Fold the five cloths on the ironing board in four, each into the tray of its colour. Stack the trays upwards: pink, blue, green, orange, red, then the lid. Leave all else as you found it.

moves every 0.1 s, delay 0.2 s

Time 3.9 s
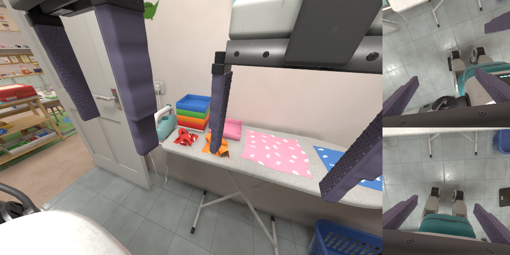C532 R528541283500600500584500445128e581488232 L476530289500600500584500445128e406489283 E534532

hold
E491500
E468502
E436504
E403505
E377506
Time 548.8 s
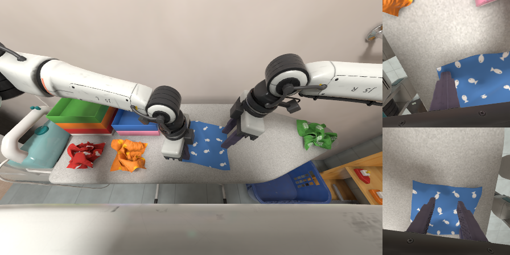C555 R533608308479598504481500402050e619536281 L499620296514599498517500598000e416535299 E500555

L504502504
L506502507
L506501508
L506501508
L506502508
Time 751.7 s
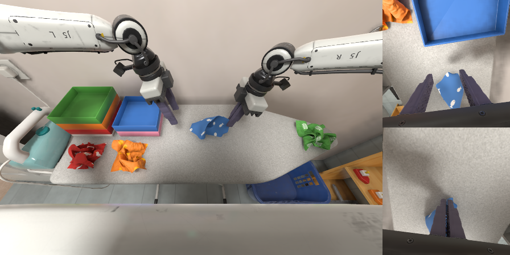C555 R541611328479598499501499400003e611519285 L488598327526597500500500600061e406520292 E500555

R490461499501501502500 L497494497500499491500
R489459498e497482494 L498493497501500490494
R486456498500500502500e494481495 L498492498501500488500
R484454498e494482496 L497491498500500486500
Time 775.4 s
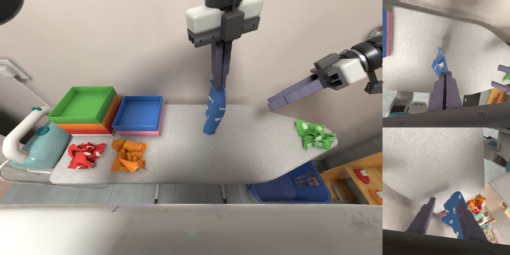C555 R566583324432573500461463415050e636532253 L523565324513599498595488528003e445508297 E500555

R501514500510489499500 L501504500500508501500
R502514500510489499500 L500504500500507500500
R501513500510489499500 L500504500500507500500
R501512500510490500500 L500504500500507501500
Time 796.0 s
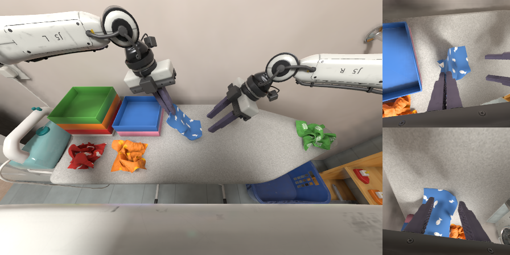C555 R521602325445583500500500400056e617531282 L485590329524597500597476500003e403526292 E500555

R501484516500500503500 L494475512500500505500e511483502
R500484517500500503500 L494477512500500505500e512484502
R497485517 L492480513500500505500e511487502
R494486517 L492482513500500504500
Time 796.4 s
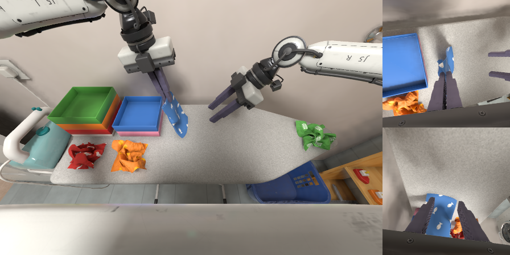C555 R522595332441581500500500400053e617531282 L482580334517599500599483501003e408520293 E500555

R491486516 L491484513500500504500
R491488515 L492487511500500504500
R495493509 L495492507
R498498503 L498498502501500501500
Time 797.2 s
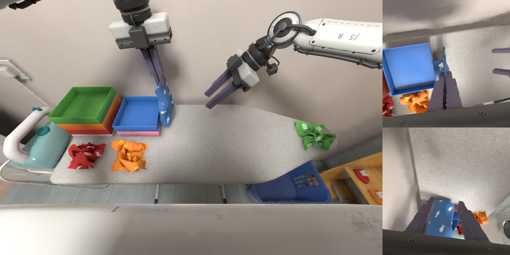C555 R518590339441581500500500400053e611529287 L478573340511599500599489501003e412516293 E500555

hold
hold
hold
hold
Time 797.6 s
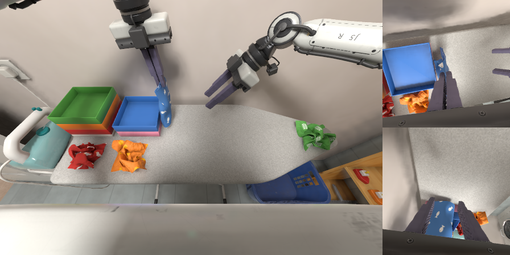C555 R518590339441581500500500400053e611529287 L478573340511599500599489501003e412516293 E500555

hold
hold
hold
hold
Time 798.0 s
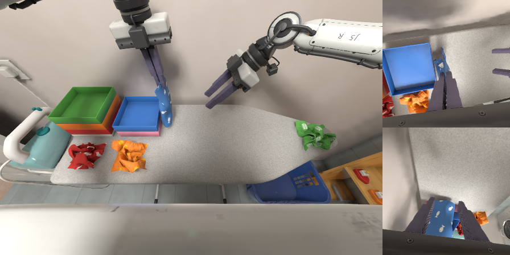C555 R518590339441581500500500400053e611529287 L478573340511599500599489501003e412516293 E500555

R497500500 L494501500500500499500
R494499500 L488502500500500498500
R491498500 L484503500500500496500
R491498500 L484504500500500496500
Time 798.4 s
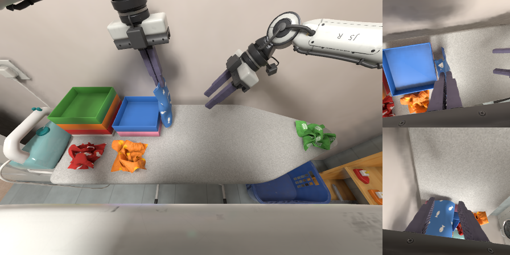C555 R516590339441581500500500400053e611529287 L475574340514599500599486501003e409517292 E500555

R490498500e493494504 L483504500499500496500
R489498500 L483505500499501496500
R488498499 L482505501500501495500
R488498499 L481505501500500495500
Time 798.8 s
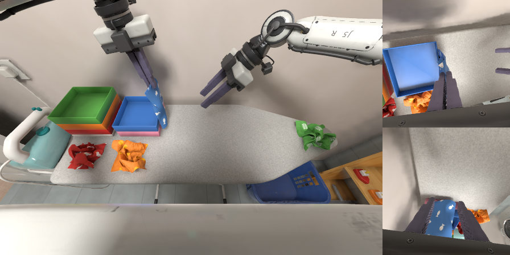C555 R512589339441581500500500400053e608527289 L468575340519598499598481500003e401520289 E500555

R486498500 L481506500500500494500
R485498501 L481506500500500494500
R485498500 L480506500500500494500
R484498500 L481507500500500494500
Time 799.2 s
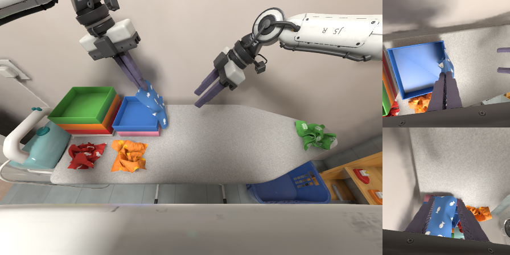C555 R506588339441581500500500400053e604526292 L459578340529596500596471500003e393525284 E500555

R483499500 L481507500500500493500e484508486
R482499500 L480507501500500493500e485508486
R481499500 L480507501500500493500e486508486
R480500500500500500500 L480507500500500494500
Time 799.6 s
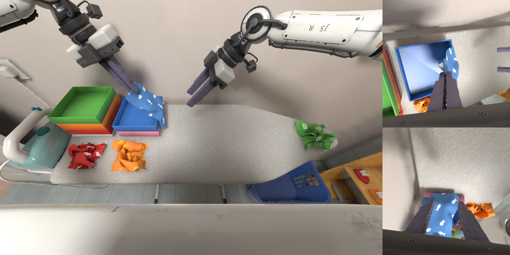C555 R498587339441581500500500400053e599525294 L450581340539592500592461500003e386529278 E500555

R479500500 L480507500500500494500
R478500500 L480506500500500493500
R479500500 L480505500500500493500
R479501500 L481504500500500494500
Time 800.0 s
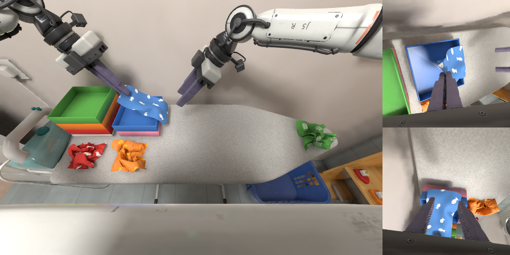C555 R490587339441581500500500400053e591524298 L443584340547588500588453500003e381533272 E500555

R480501500 L482502500500500495500
R481501500 L483502500500500496500
R482501500 L484501500500500496500
R482502500e483497504 L485501500500500496500
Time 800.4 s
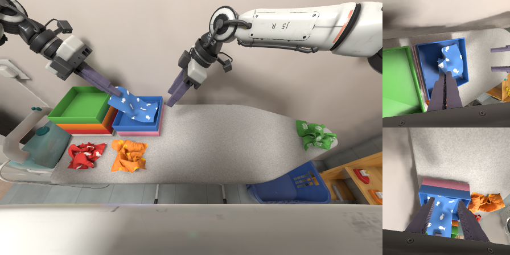C555 R481587339441581500500500400053e584524300 L435585340554584500584446500003e378535268 E500555

R483502500 L486500500500500497500
R486502500 L487500500500500497500
R492502500 L493500500
L498500500
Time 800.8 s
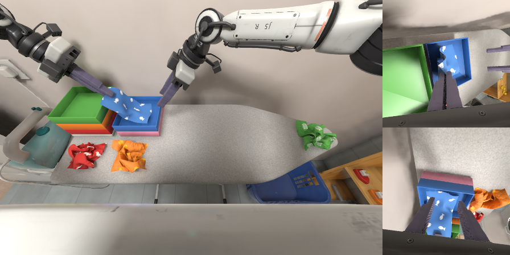C555 R473588339441581500500500400053e578524302 L428585340559581500581441500003e376537266 E500555

hold
R500499500
hold
hold
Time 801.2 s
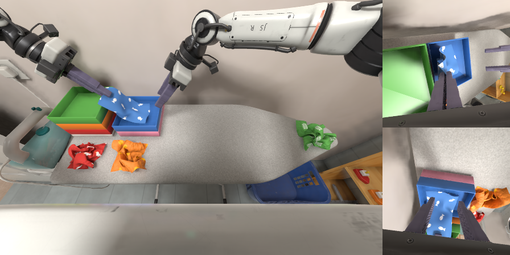C555 R473588339441581500500500400053e577524302 L428585340558581500581442500003e376537266 E500555

R493501501500500500493 L501501500
R486502501500500500486 L501502500500500501500
R482504501 L501502500
R481504502500500500479 L502502500500500501500
R481506503 L503502500500499502500
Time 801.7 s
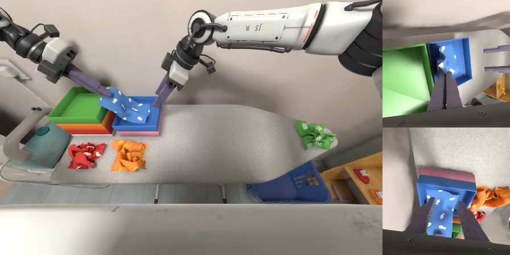C555 R468589339441581500500500400039e572525303 L428586340558582500582442500003e376537266 E500555

R482508503500500500492 L503503500
R482509503 L502503500500500501500
R483509503501500500491 L502504500500500501500
R483511504 L503504500500500502500
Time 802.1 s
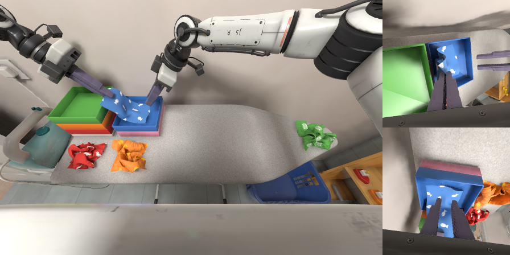C555 R461592340442581499500499400023e564528304 L429587340556583500583444501003e376537266 E500555

R484513504500500501495 L504504499500500503500
R485514504 L504503500500500503500
R487516504500500500493 L504504500500500502500
R490517503 L503504500500500502500
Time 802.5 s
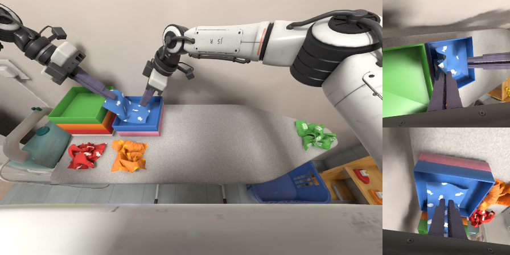C555 R453598342441581499501499400007e556533304 L431589340552585500585448501003e377537267 E500555

R494517501 L502504500500500502500
R497515501
R498514500 L501501500
R498509500
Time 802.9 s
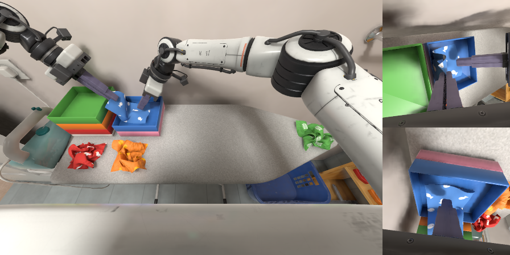C555 R450605343441581499501499400000e551538303 L432590340550587500587450501003e377537268 E500555

L500501500
hold
hold
hold
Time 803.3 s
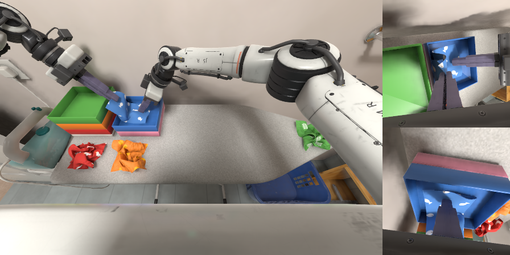C555 R449607343441581499501500400000e551539303 L432590340550587500587450501003e377537268 E500555

hold
R500501500
hold
hold
R499501500
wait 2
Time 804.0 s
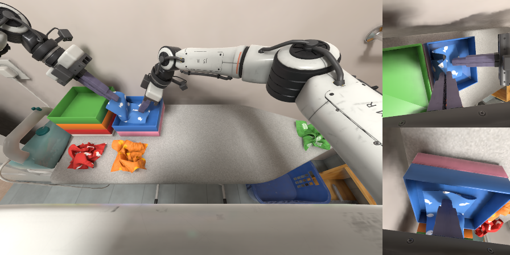C555 R449608343441581499501500400000e551539303 L432590340550587500587450501003e377537268 E500555

hold
hold
R499501500
hold
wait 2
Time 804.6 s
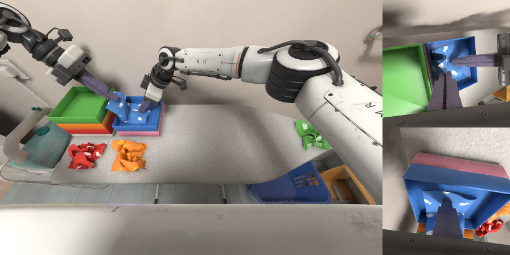C555 R449608343441581499501500400000e550539303 L432590340550587500587450501003e377537268 E500555

hold
R500501499
R500501496
R500501494
R500501493
R500501493
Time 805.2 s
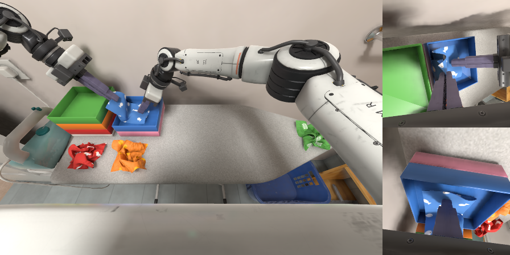C555 R449608341441581499501500400000e551539303 L432590340550587500587450501003e377537268 E500555

R500501494
R500501494
R499501493
R499501494
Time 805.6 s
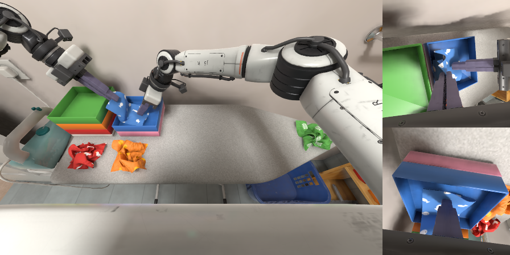C555 R449608339441581500501500400000e553538304 L432590340550587500587450501003e377537268 E500555

hold
hold
hold
R506486500 L500497500500500501500
R512472500500501500500 L501493500
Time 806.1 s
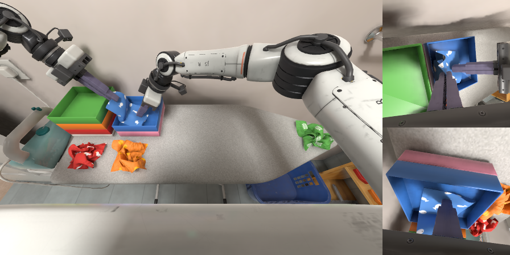C555 R449608337441581499501500400000e553537304 L432590340550587500587450501003e377537268 E500555

R516468501 L502490500500500502500
R520474500 L502487500500501504500
R527479500 L504481500500501505500
R533482499 L507476500500500506500
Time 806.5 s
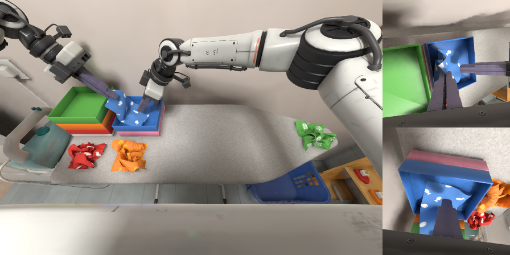C555 R454598337441581500500500400000e561529304 L432587340548588500588452501003e378535269 E500555

R539484499 L511470499500500507500e508482508
R544486498 L514467498500500507500e510479509
R547489498 L517467498500500507500
R548492498 L519471498500500507500
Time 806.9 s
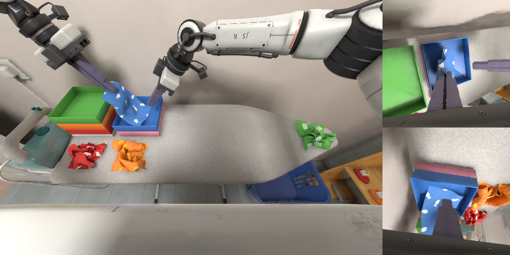C555 R472589337441581500499500400000e578525302 L437574339538592500592462500003e381528272 E500555

R549496497e540497486 L521476498500500507500
R549500497 L522482497500500506500
R550502496500499501500 L525485496500500505500
R550504496 L528487496500500505500
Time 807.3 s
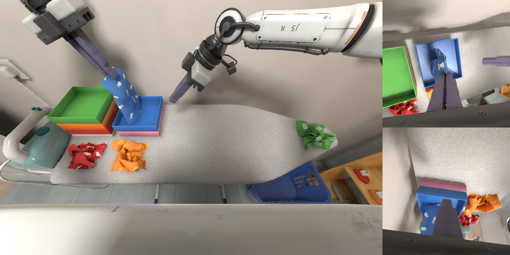C555 R493587336441581500500500400000e596524295 L446563338529596500596471500003e388520278 E500555

R551506495 L532488496500500506500
R551508495499500501500 L534490496500500506500
R550508495e532508474 L536492496500500505500e527484514
R548507496e527506474 L537494496500500505500e528484513
